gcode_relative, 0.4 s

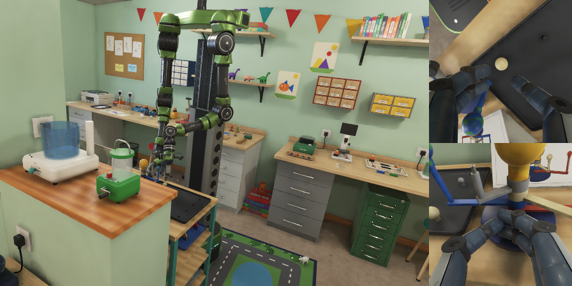R 358 30 793, 86 35 -36, 38 -93 0, 0, tips 0 -5 144, 12 4 146, -12 3 144. L 359 162 838, 2 -12 -99, 50 86 -9, 27, tips 0 22 146, 12 -21 147, -12 -22 147. Base. Camera 1190 1171 1443, -74 -61 -29, -66 75 11

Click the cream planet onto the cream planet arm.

T1 G91 G1 X0.0 Y0.0 Z0.0 A0.0 B0.0 C0.0 S0.5
T2 G91 G1 X-0.7 Y0.6 Z-4.1 A0.0 B0.0 C0.0 S26.9
